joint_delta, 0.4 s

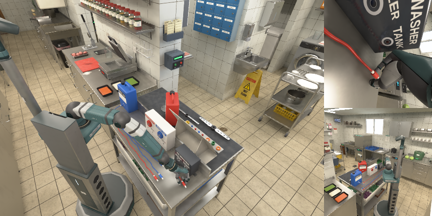R joints 90 79 61 -8 -44, 44 -748 14, -42 -30 -85, 55 -83 2, 16, tips 14 21 124, 15 61 126, 7 43 74. Torso joints 812. Base. Camera -549 -802 1138, 72 26 -64, 34 -94 1

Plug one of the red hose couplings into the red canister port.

R499501499499501490t501507500i501492500m500500500 B500500500
